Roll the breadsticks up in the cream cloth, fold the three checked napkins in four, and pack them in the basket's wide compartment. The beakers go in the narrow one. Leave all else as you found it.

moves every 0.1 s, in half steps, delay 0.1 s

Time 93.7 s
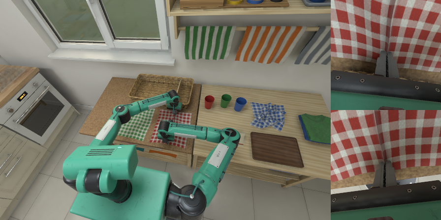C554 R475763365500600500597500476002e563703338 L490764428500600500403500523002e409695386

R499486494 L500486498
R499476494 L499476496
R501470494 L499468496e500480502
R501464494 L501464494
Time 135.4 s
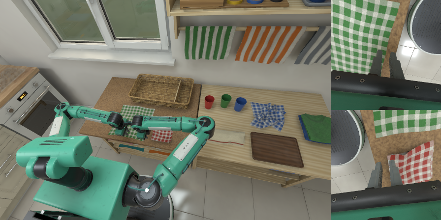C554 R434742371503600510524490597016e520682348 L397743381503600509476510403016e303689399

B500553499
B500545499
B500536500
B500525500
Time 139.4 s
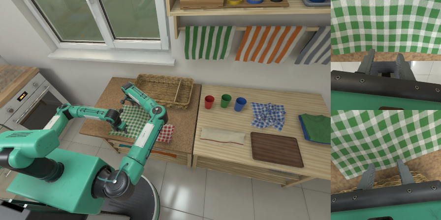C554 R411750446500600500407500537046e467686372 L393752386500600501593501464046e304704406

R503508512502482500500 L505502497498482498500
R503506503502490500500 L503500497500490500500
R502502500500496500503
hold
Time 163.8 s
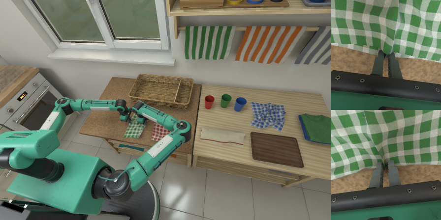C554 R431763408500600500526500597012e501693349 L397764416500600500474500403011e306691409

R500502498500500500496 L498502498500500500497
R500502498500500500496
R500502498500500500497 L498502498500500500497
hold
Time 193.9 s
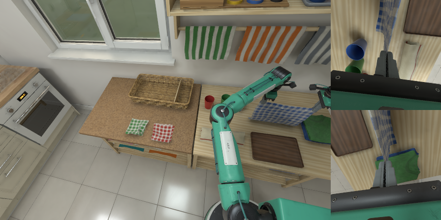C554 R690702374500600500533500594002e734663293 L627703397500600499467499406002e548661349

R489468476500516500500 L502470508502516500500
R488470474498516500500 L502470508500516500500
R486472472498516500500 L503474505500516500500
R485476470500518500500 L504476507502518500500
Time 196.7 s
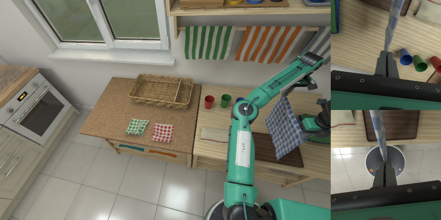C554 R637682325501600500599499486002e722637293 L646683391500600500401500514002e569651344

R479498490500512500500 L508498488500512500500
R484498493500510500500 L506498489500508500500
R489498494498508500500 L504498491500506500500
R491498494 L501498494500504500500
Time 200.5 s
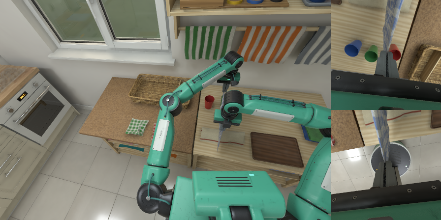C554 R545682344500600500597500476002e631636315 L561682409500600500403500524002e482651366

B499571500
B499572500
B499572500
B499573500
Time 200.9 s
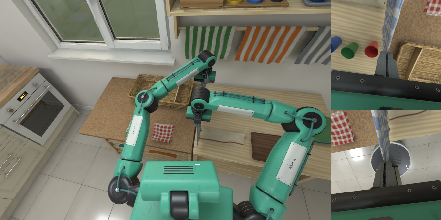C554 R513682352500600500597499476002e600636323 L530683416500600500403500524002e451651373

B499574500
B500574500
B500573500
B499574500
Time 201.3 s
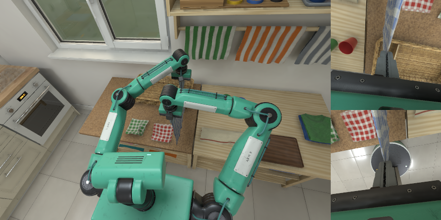C554 R482682360500600500597499476002e569636331 L498683424500600500403500524002e419651381

B499574500
B499573500
B499571500
B500570500
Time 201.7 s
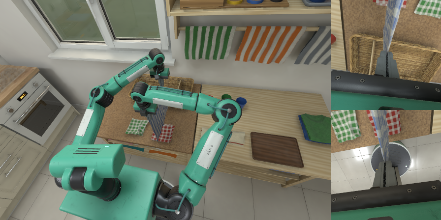C554 R450682368501600500597499476002e537636338 L466683432500600500403500524002e387651389

B500569500
B499567500
B499565500
B499563500
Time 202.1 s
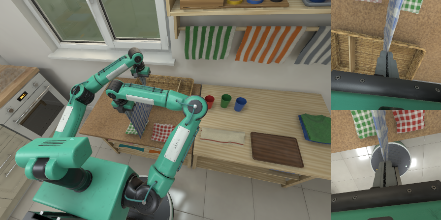C554 R421682375501600499597499476002e508636345 L437683439500600500403500524002e358651396

B500561500
B500559500
B499556500
B499552500
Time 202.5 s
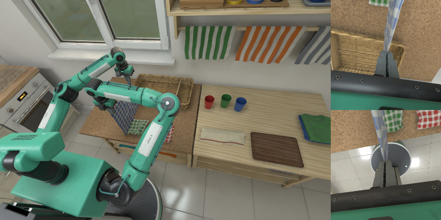C554 R395682381501600499597499476002e482636352 L411683446500600500403500524002e332651402

B500550499
B500547499
B500543500
B500539501
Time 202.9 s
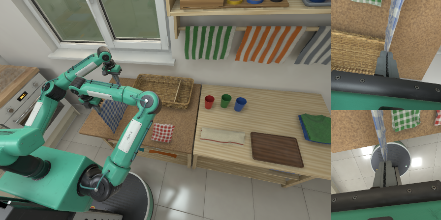C554 R375682386501600500597499476002e462636357 L391683451500600500403500524002e312651407

B499536500
B499532500
B500528500
B500525500
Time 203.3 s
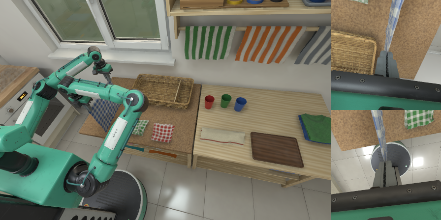C554 R360682389501600500597499476002e448636360 L377682454500600500403500524002e298651411

B500521500
B500516500
B500512500
B500508500
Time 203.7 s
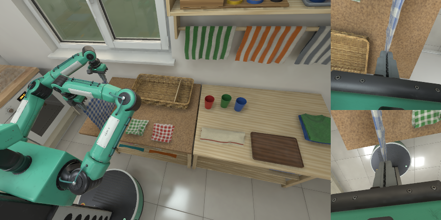C554 R353682392501600499597499476002e440636362 L369683456500600500403500524002e291651413

hold
hold
hold
hold
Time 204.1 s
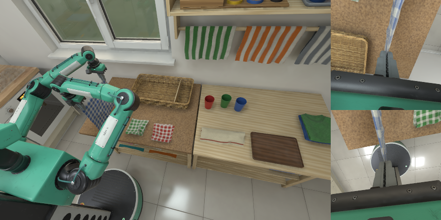C554 R353682392500600500597500476002e439636362 L369683456500600500403500524002e290651413

hold
hold
hold
hold
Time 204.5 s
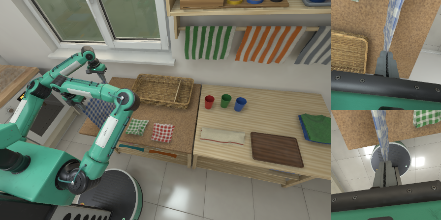C554 R352682392500600500597499476002e439636362 L369683456500600500403500524002e290651413

hold
hold
hold
R496500499 L494498499
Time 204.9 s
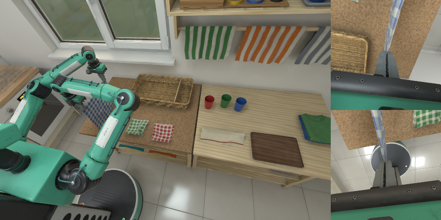C554 R353682392500600500597499476002e439636362 L369683456500600500403500524002e290651413

R490500502 L488500501
R480500504 L478502505
R471502508502500500500 L471502508
R463504510 L464504512
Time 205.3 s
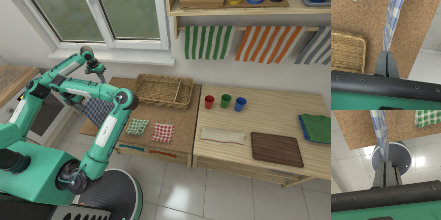C554 R349682393501600500597499476002e436635365 L365683458500600500403500524002e286652414

R457506511 L458506513
R455508512 L457508511
R457510511 L457508511
R459512511 L457510511
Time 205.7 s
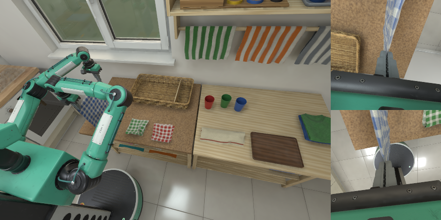C554 R340684396501600500597499476002e428636369 L356685461500600500403500524002e278654416

R457512509 L457510511e466506505
R457516507 L457514509e464506504
R457518507 L457516509
R459520507e465508518 L461520508
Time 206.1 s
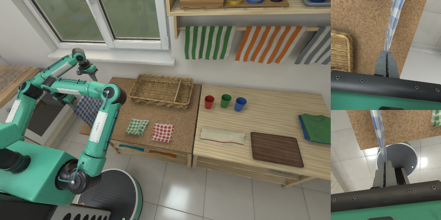C554 R330688399501600500597499476002e419637374 L346689463500600500403500524002e268656417

R464522506e470508515 L467522507
R476524503e480512512 L476524503
R486522501e490516510 L484522501
R493516497e495512507 L494516499
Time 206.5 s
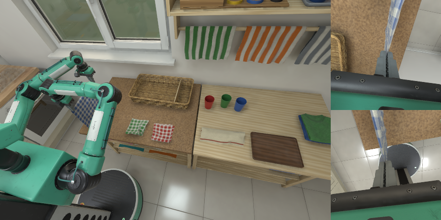C554 R324693400501600500597499476002e413638376 L340694465500600500403500524002e262659418

R498512498e499510504 L498510498
R502506498e502506502 L502504498
R505502495 L505502497
R511500494 L511502496
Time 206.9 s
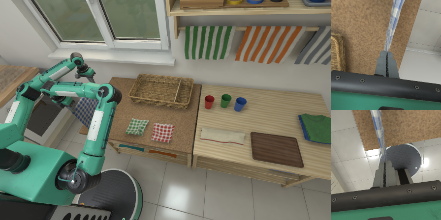C554 R324695400501600500597500476002e414639377 L340696465500600500403500524002e262660418

R517504492 L515502495
R521508491 L521504493
R525508491 L525508491
R528510490 L528512490
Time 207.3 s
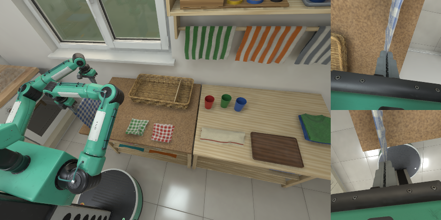C554 R328697399500600501597500476002e418640376 L344698464500600500403500524002e265661418

R532516489 L533514491
R536520488 L537518490
R538522488 L538524488
R538524488 L538526488
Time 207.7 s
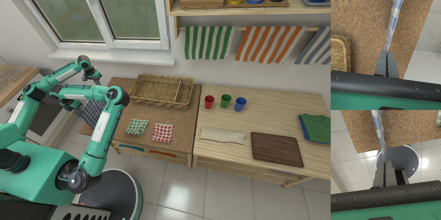C554 R336702397500600501597500476002e425643374 L352702462500600500403500524002e271663418

R536526488 L536526488
R534528489 L534526489e530508498
R532530489e532516489 L532528489
R532530489e530516489 L533530491
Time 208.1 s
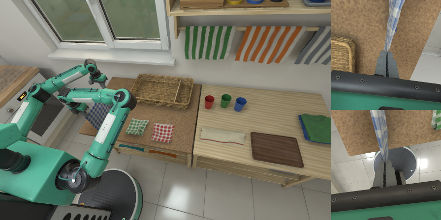C554 R344708395500600500597500476002e433646371 L360709460500600500403500524002e277665418

R532530489e530518489 L533532491
R533532491e530522489 L531532491
R530534489e528522490 L530532489
R530534489 L530532489
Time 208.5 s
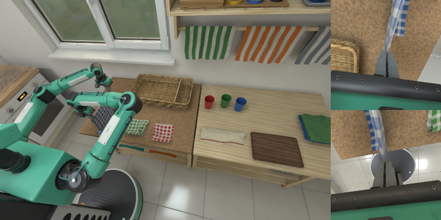C554 R351716394500600500597500476002e440650369 L367717458500600500403500524002e284669418

R530530489 L530530489
R530530489 L530530489
R532532489 L533532491
R530532489 L531532491
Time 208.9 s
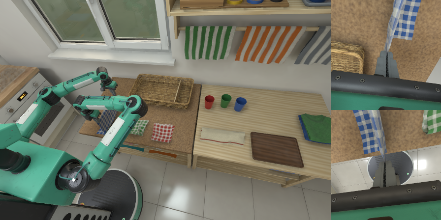C554 R359723392500600500597500476002e446655366 L375724456500600500403500524002e290673416

R530532489 L530530489
R530532489 L530530489
R531530491 L531530491
R529528492 L527528492
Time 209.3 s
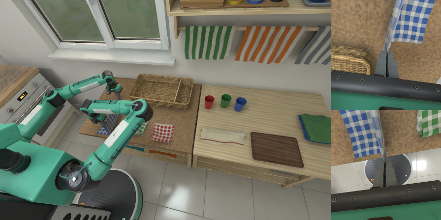C554 R366730390500600500597500476002e452659362 L382731454500600500403500524002e298677415

R525526491 L525526491
R521522491 L521522491
R519518492e512510489 L517518494
R513514495e509504492 L513514495
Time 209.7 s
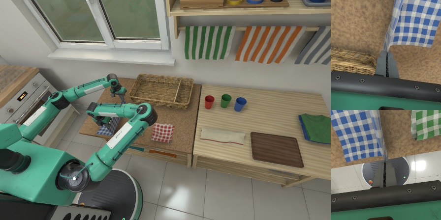C554 R371736389500600500597500476002e457662359 L387737453500600500403500524002e303680413

R509510496 L509510496
R505508497 L505506497
R503504497 L503502497
L500500498
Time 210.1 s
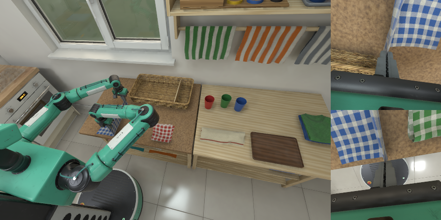C554 R373738388500600500597500476002e458663358 L389739453500600500403500524002e305681412

hold
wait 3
R496500499 L496498499
hold
L496496499
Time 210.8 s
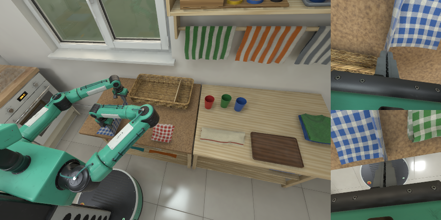C554 R373738388500600500597500476002e458663358 L389739453500600500403500524002e305682412

hold
hold
hold
R493498497 L494498499
R489500498 L488500501
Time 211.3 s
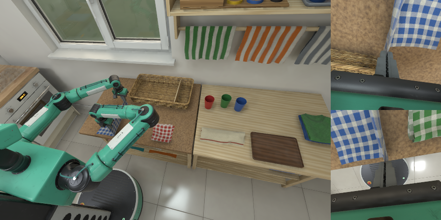C554 R373738388500600500597500476002e458663358 L389739453500600500403500524002e305681412

R482500502 L480502500
R476502503 L472502502e477500509
R468506503 L464504506500498500500e472500510
R462508504500498500500 L459506507e466506511
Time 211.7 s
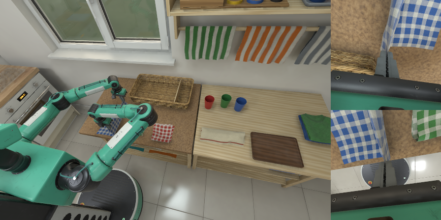C554 R369739389500600500597500476002e454663362 L384740453500600500403500524002e299681414

R460512504 L454512506e460508513
R460514504 L455514508
R460516504 L457516507
R460520504 L456518505
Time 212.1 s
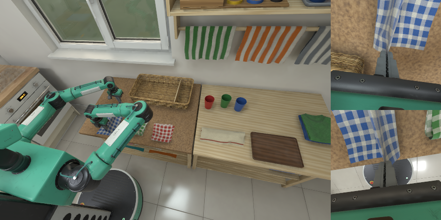C554 R360742390500600500597500477002e446666368 L375743455500600500403500523002e289683417

R464524504 L458524505500498500500
R468526503500498500500 L462526506
R470530502 L466530505
R472532502e473518518 L470532504
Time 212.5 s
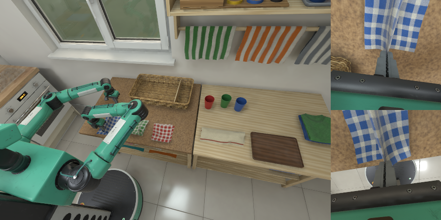C554 R353748392501600500597499478002e439670374 L366749457500600500403500523002e281687418

R476536501e477520515 L472534504e482518500
R482536502e482524512 L478536503e487514499
R488536501 L486536501
R493536497 L492536500
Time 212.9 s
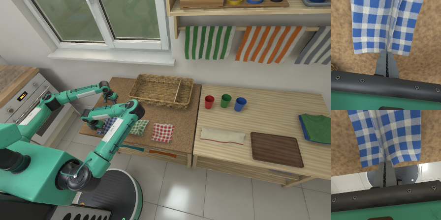C554 R348756393500600500597499478002e434675377 L361757458500600500403500523002e277690418

R496530499 L496530501
R498524498 L498522498
R500518498 L497518497
R500518498 L496520499
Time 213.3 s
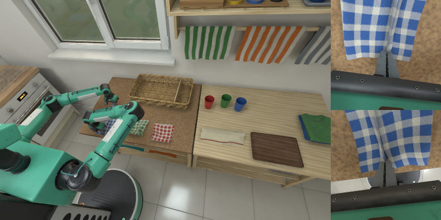C554 R347762393500600500597500478002e434678377 L360762457500600500403500523002e277693418

hold
L498504500
hold
hold
R496504499500500500510 L496504501500498500510
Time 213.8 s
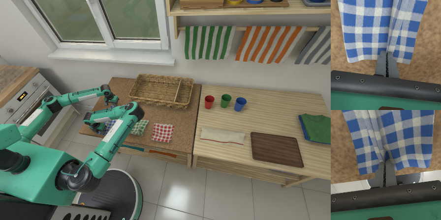C554 R347763393500600500597500478002e433679377 L360764458500600500403500523002e277694418

R494502499500500500512 L492504502500498500512
R492502500 L490504502
R492502500500500500507 L490504500500500500507
R492502500 L490502500
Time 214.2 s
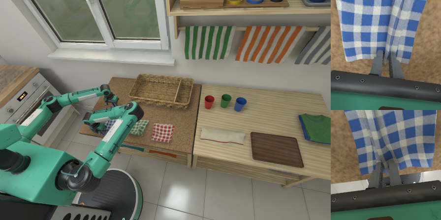C554 R346763393501600500598499478021e432679378 L359764458500600500402500522021e276694418

R492502500498500502506 L490502500500500500507
R490502500 L490502500
R490502500500500500507 L490502500500500500507
R490502500 L490502500
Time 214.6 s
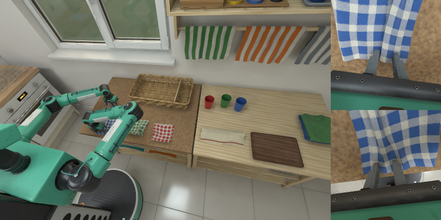C554 R345763393500600500598500478034e431679379 L357764458500600500402500522035e274694418

R492502500500500500507 L490502500500500500507
R492502502 L490502500
R492502502500500502507 L492502500500502500507
R492502502 L492502500
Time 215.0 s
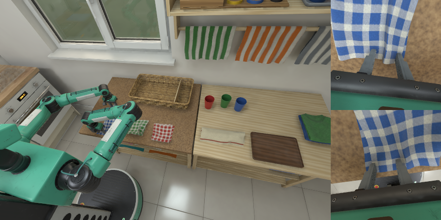C554 R343763394500600500598500478048e429680379 L356764459500600500402500522048e273694418

R492500500 L492498500
R494484499 L492482500
R498464498e500476500 L496462499e496496501
R500452498 L500452498e498472502
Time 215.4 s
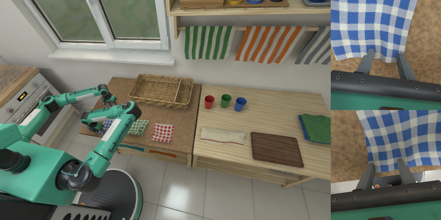C554 R342761394500600500598500478048e429677379 L354761459500600500403500522048e271693418

R500454498 L501456496
R500472498 L502470498
hold
hold
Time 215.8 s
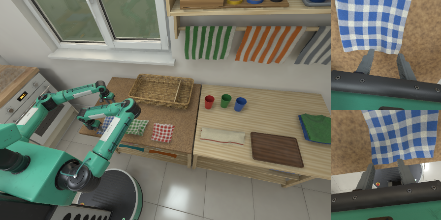C554 R342753394500600500598500478048e430673379 L354754459500600500403500522048e271688419

hold
hold
hold
R502500498
L501498496
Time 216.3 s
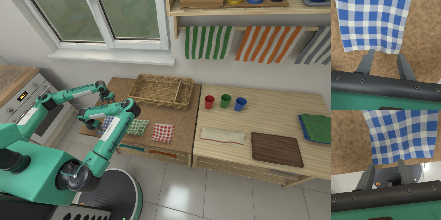C554 R342754394500600500598500478048e430673379 L354754459500600500403500522048e271688419

hold
L502498498
hold
hold
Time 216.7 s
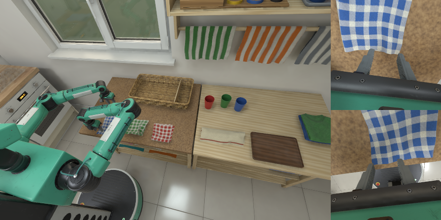C554 R342754394500600500598500478048e430673379 L355754459500600500403500523048e271688419

R504498499500496500500 L497498497500494500500
R508496498500490500500 L497496495500490500500
R512496497500482500500 L496496491500482500500
R516494497500476500500 L493494487500474500500
